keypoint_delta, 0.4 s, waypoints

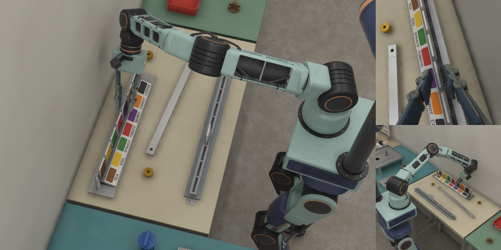R -152 1661 1088, -12 87 -48, -97 0 25, 28. Base. Camera 2585, 2 85 52, 100 -3 0

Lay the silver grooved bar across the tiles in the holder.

R501494501511498495485498501 B500500500
